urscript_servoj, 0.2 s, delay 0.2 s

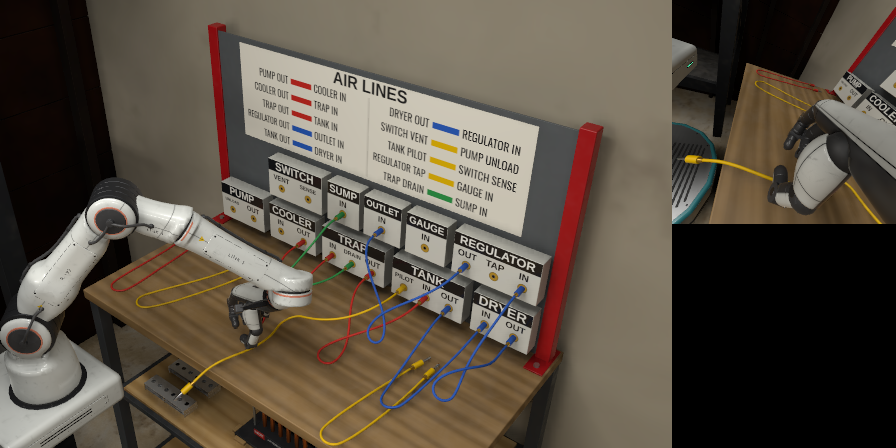R joints 47 32 96 -113 -102 89, 449 -235 56, -15 19 -97, 40 91 12, 17, tips 24 40 155, 25 94 157, 9 62 105, -14 57 94, -30 55 85. Torso joints 439. Base. Camera -499 -1284 1251, 67 53 -53, 62 -78 0
servoj([0.8132, 0.5574, 1.6699, -1.9740, -1.7807, 1.5490])
rq_move(224)
set_thumb([0.024, 0.040, 0.155])
set_index([0.025, 0.094, 0.157])
set_middle([0.009, 0.062, 0.105])
set_ring([-0.014, 0.057, 0.094])
set_little([-0.030, 0.055, 0.085])
set_torso([0.439])
set_base([0.000, 0.000, 0.0000])

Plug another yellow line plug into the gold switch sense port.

servoj([0.7997, 0.6104, 1.6415, -2.1341, -1.8960, 1.7025])
set_little([-0.030, 0.056, 0.084])
